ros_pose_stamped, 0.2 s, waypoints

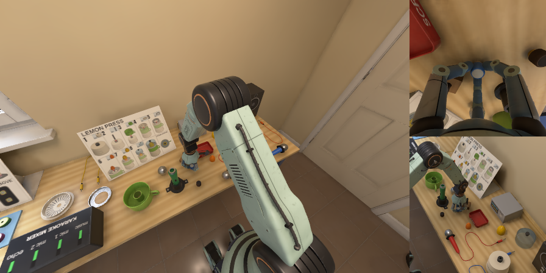R 460 35 28, 1 0 -100, -66 75 0, 21, tips 0 -18 145, 16 9 146, -16 9 145. Base. Camera 45 172 734, 61 -33 -72, -47 -88 0
pose: {position: {x: 0.4598, y: 0.0354, z: 0.0282}, orientation: {x: -0.353, y: 0.935, z: 0.000, w: 0.003}}
gripper: {position: 0.0207}
thumb: {thumb_x: 0.0000, thumb_y: -0.0182, thumb_z: 0.1454}
index: {index_x: 0.0155, index_y: 0.0095, index_z: 0.1457}
middle: {middle_x: -0.0163, middle_y: 0.0090, middle_z: 0.1450}
base: {forward: 0.0000, left: 0.0000, turn_left: 0.000}

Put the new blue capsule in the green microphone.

pose: {position: {x: 0.4599, y: 0.0354, z: 0.0507}, orientation: {x: -0.353, y: 0.935, z: 0.000, w: 0.003}}
gripper: {position: 0.0060}
thumb: {thumb_x: 0.0000, thumb_y: 0.0009, thumb_z: 0.1355}
index: {index_x: -0.0090, index_y: -0.0061, index_z: 0.1292}
middle: {middle_x: 0.0082, middle_y: -0.0045, middle_z: 0.1295}
base: {forward: -0.0001, left: 0.0000, turn_left: 0.000}
